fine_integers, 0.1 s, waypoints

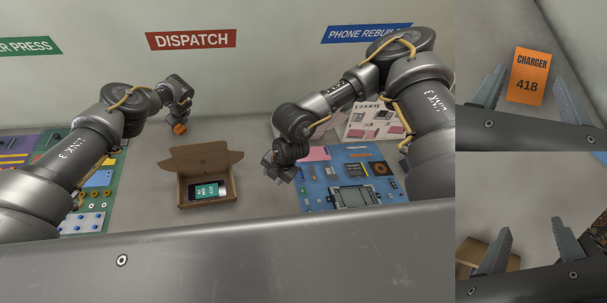R 340 -196 122, 0 0 -100, -73 -68 0, 51. L 688 189 48, 29 29 -91, 71 -70 0, 60. Base. Head -6 60. Camera 116 -6 731, 50 -5 -87, -10 -100 0
33958,-19554,12155,-28810,12510,-4,5068,68821,18850,4826,-27013,-11294,-5715,5956,0,0,0,-985,10497

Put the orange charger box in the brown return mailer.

33933,-19659,12126,-28807,12510,-16,5068,68765,18893,4726,-26834,-12923,-5314,6356,-12,0,0,-875,10503
